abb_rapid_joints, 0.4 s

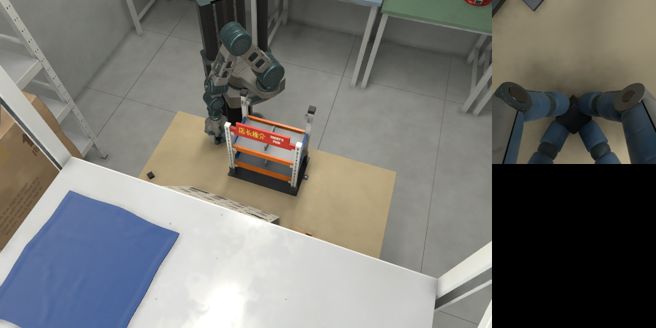R joints -22 106 24 136 -2 17 51, 256 -213 21, 4 -3 -100, -69 -72 0, 21, tips 0 -20 157, 19 0 157, 0 20 157, -21 0 157. Torso joints 585. Base. Camera 1307 -451 1481, -50 18 -85, 39 92 -4
MoveAbsJ [-22.4,106.3,24.3,136.5,-2.2,17.0,50.7], vmax, fine, tool0;
g_MoveTo 20.7;
Set_thumb [0.0,-19.5,156.5];
Set_index [19.2,0.0,157.4];
Set_middle [0.0,20.2,156.8];
Set_ring [-20.5,0.0,157.4];
Set_torso [584.7];
Set_base [0.0,0.0,0.0];

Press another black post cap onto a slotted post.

MoveAbsJ [-22.4,106.3,23.4,136.6,-2.2,17.8,50.7], vmax, fine, tool0;
g_MoveTo 5.1;
Set_thumb [0.0,-5.3,149.3];
Set_index [-5.5,0.0,143.2];
Set_middle [0.0,-3.4,143.6];
Set_ring [2.7,0.0,143.5];
